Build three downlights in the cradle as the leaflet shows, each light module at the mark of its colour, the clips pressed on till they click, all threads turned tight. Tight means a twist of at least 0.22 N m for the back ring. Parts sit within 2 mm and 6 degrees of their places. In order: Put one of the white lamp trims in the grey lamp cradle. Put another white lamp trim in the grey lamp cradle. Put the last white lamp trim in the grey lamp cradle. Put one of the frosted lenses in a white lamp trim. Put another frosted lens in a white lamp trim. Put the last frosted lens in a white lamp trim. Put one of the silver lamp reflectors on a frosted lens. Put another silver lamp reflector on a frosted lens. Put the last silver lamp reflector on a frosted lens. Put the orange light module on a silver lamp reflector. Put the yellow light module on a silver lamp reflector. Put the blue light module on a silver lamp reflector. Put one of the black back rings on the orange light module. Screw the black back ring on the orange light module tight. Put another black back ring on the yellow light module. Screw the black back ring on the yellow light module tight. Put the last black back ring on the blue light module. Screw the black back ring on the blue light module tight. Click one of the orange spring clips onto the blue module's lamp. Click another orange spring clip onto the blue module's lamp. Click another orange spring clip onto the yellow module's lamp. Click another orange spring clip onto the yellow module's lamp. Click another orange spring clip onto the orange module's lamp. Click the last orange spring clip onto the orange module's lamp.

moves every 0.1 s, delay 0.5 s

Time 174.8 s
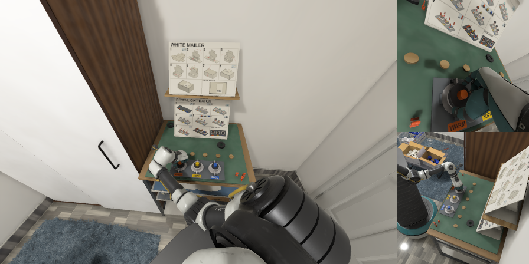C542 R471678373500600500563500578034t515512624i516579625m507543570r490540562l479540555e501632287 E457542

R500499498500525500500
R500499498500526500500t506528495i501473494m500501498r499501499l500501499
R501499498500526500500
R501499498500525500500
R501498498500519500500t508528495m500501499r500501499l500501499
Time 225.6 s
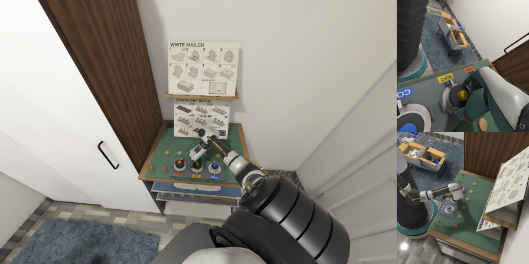C542 R497678370500600500413500450035t515512624i515579626m506544571r490540563l479539557e550620313 E457542

R499499500501527500500
R500499500500527500500t506529495i502474494m500501498l500501498
R500499500500523500500
R500499500500517500500m500501498r499501499
R499499500500512500500
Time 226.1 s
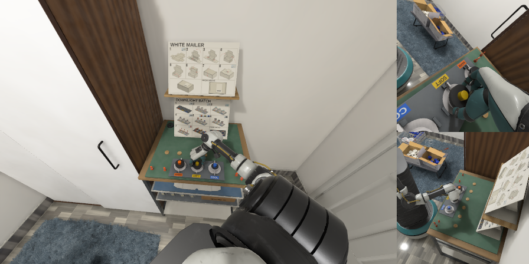C542 R497678370500600500400500491035t513512624i516579626m506544566r490540558l479540553e561619307 E457542

R499499500500510500500t509528495r500502499l500501499
R500499500500497500500
hold
hold
R499499499
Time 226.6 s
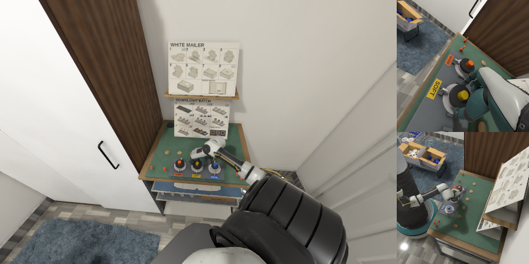C542 R497678370500600500403500523035t511512624i517579626m506545563r490541557l478541551e567620302 E457542

hold
Rt504516498i500485498
Rt500501500i500499500
Rt500498500i500502500
Rt500496500i500503500
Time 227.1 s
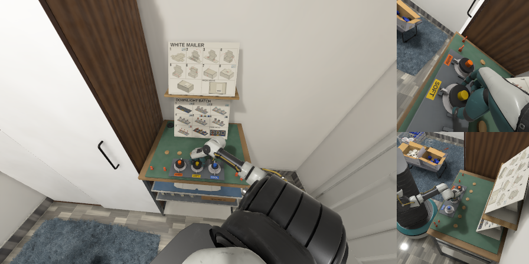C542 R497678370500600499402500521035t514512624i516579626m506545562r490543556l478542551e567620303 E457542

Rt501492500i500508500m500499502r500499502l500499501
Rt501491500i499512500m500499507r500498504l500498504
R499498499t501494500i499508500m500498507r500499503l501497504
Rt501498500m500499507r500499506l501499505
Ri499499500m500500505
Rr500499504l500500503
R500494499m500501502
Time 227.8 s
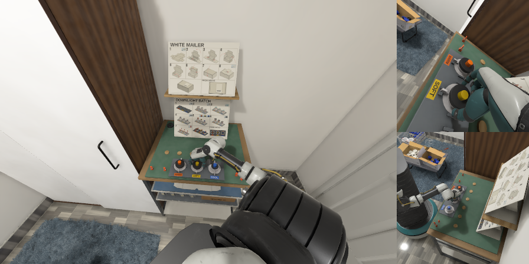C542 R497678370500600499402500521048t514503625i516589626m506544565r490542558l478541552e566620302 E457542

R500486499m500500501r500500502l500500502
R498477502500498500500
R495472506500493500500
R492475513500487499500
R488484521501482499500
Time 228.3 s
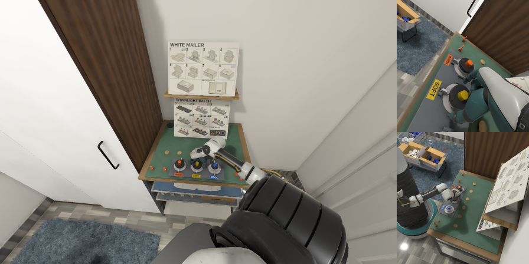C542 R497678370500600499402500522051t515501624i515592626m506543573r490540564l478539558e567620303 E457542

R484493526500480500500
R483497527500480500500
R484498524500482500500
R488498518500486500500
R492498510500491500500
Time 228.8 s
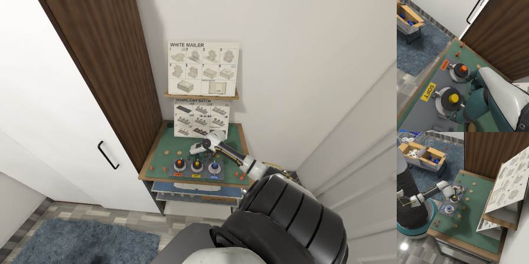C542 R495668374500600500400500510051t515501624i515592626m506543574r490541566l478539559e563616310 E457542

R497498504
hold
hold
R500498498
hold
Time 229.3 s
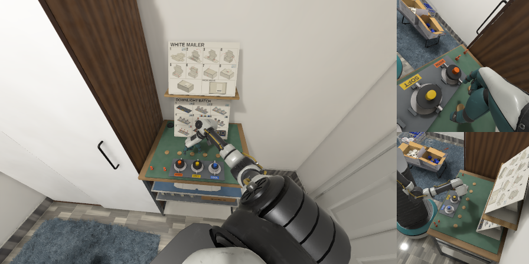C542 R489667385500600499402500480051t515501624i515592626m506543574r490541566l478539559e542616320 E457542

B504500500
B512499500
B523498501
B532497501
B539497501
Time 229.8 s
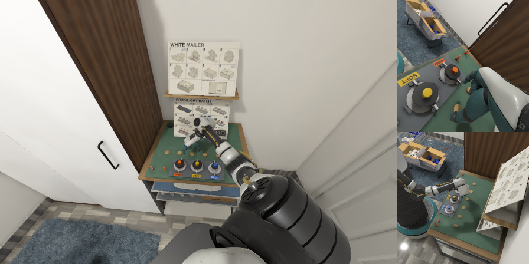C542 R488667386500600500402500478051t515501624i515592626m506543574r490541566l478539559e540616321 E457542

R497500502 B544497501
B546497501
B546496501
B543496501
B539497501
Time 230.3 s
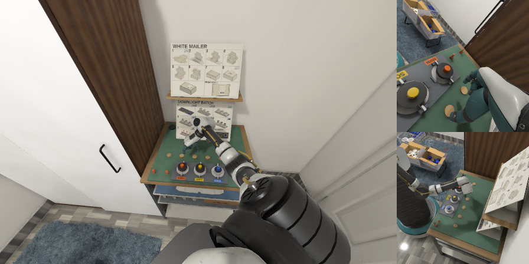C542 R488667386500600500402500479051t515501624i515592626m506543574r490541566l478539559e541616320 E457542

B532498501
B524498501
B514499501
hold
hold
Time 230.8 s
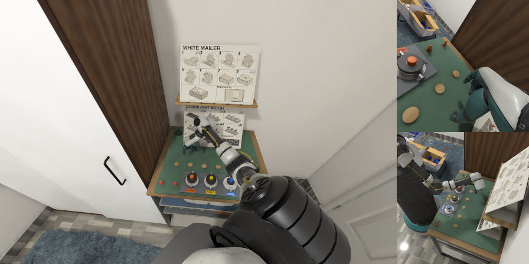C542 R488667385500600499402500479051t515501624i515592626m506543574r490541566l478539559e541616320 E457542

hold
hold
hold
hold
R500499499
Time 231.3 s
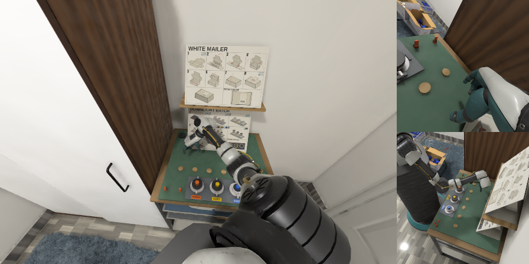C542 R489667385500600500402500479051t515501624i515592626m506543574r490541566l478539559e542616320 E457542

hold
R501497498e503503501
Re503505502
Re504508502
Re504507503
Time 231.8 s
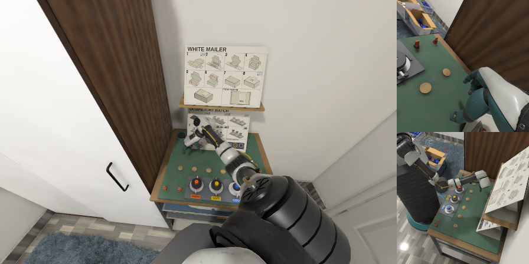C542 R488667386500600499402500479051t515501624i515592626m506543574r490541566l478539559e541616320 E457542

Re505509503
R500497499e506510503
Re507511504
Re507512505
Re507513505
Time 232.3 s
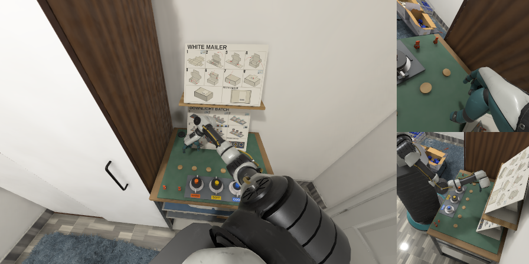C542 R488664386500600500402500479051t515501624i515592626m506543574r490541566l478539559e542615321 E457542

Re507514506
R499496499e508514506
Re508514507
Re508514507
Re508514507
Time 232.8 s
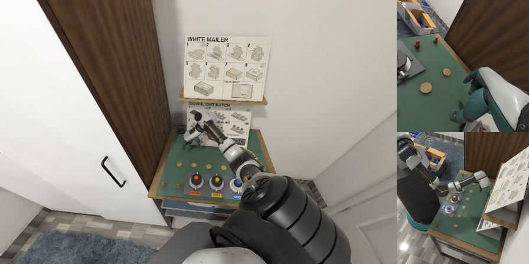C543 R489656385500600500402500479051t515501624i515592626m506543574r490541566l478539559e546613322 E457542

Re508513508
Re508513508
Re508512508
Re508512508
Re508511508
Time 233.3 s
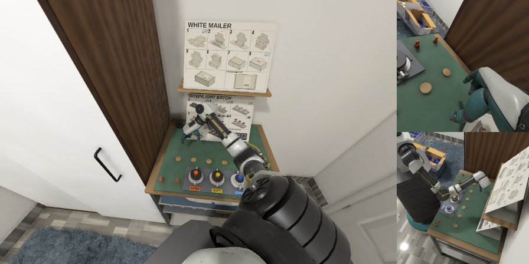C543 R491644383500600500402500479051t515501624i515592626m506543574r490541566l478539559e551609323 E457542

Re507511508
Re507510508
Re507510508
Re507509508
Re507509508
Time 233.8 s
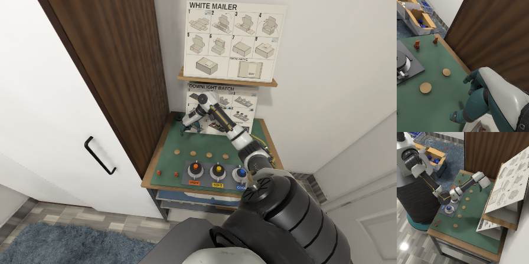C545 R494631380500600500402500479051t515501624i515592626m506543574r490541566l478539559e558603324 E457542

Re507508508
Re506509508
R500499499e506509508
Re506508508
Re505507507
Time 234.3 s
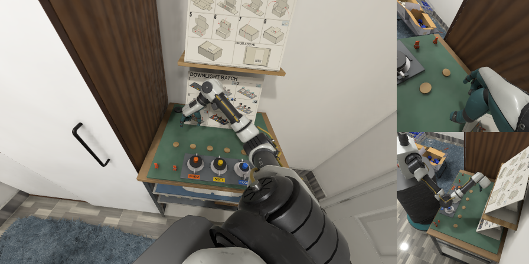C546 R497619377500600500402500479051t515501624i515592626m506543574r490541566l478539559e564597324 E457542

Re504505505
R500499498e503504504
Re502504503
hold
Re500503502
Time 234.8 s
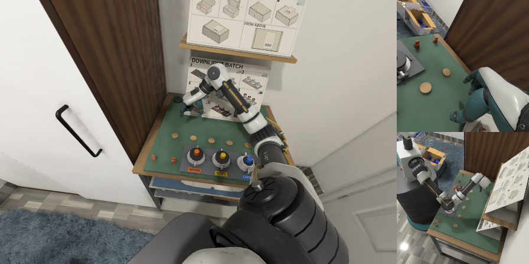C548 R502606372500600500402500479051t515501624i515592626m506543574r490541566l478539559e572587323 E457542

hold
hold
hold
hold
hold
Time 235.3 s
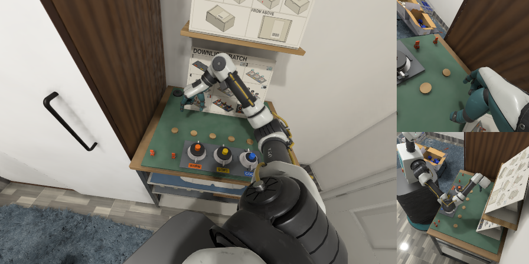C549 R504602370500600500402500479051t515501624i515592626m506543574r490541566l478539559e574584323 E457542

R499496500500502500500
R497494504500504501500
R496496515501506503500
R496501527501507505500
R499504535501504504500
R499505536501499503500
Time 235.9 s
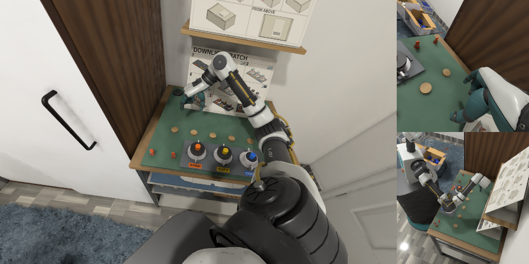C549 R504601370500600500402500479051t515501624i515592626m506543574r490541566l478539559e575584323 E457542

R493505531502495502500
R485504525503493501500
R476502518504494500500
R470501513505495500500
R466500510506497500500
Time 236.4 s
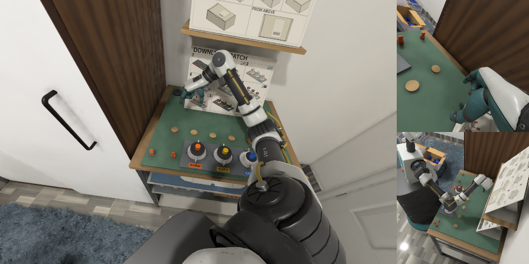C549 R503601382494600500401494488051t515501624i515592626m506543574r490541566l478539559e563588326 E457542

R466499509506499500500
R468499509505503499500
R470499511505506499500
R473499517506512499500
R478498522507516499500
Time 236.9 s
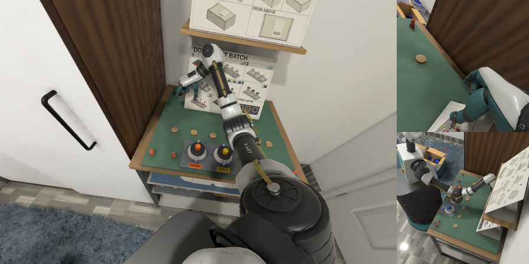C549 R493603393492600505403493478051t515501624i515592626m506543574r490541566l478539559e540589331 E457542

R485499526507519499500
R492499528507520499500
R498500530507521498500
R501500529507521498500
R503500526506521498500
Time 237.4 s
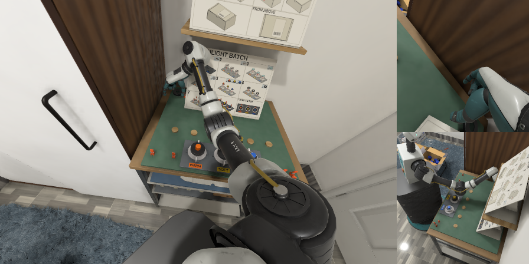C549 R478604401495599514401496488051t515501624i515592626m506543574r490541566l478539559e525588331 E457542

R504501523506521498500
R505500519505522498500
R506500516504522498500
R506499512503522498500
R506499510502521498500
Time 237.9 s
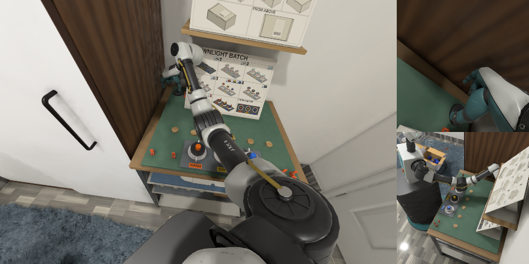C549 R475604416504597525402499522051t515501624i515592626m506543574r490541566l478539559e517586330 E457542

R505500508502521498500
R506499507502521498500
R506499505501521499500
R506500504501520499500
R505501502501517499500
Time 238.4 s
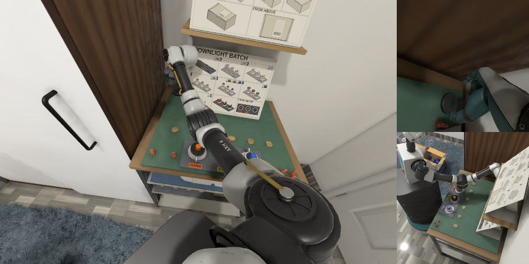C549 R478605425517595526417500555051t515501624i515592626m506543574r490541566l478539559e512585329 E457542

R503501500501512499500
R502499499500506500500
R501499499500502500500
hold
hold
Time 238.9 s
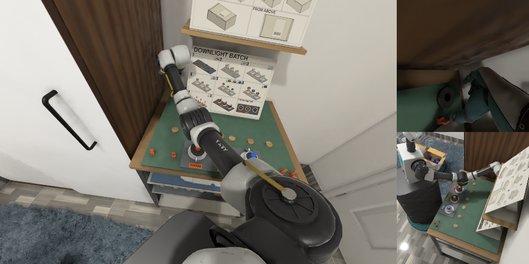C549 R482606428527594520441500581051t515501624i515592626m506543574r490541566l478539559e506583328 E457542

hold
hold
R500498497
R501498496
hold
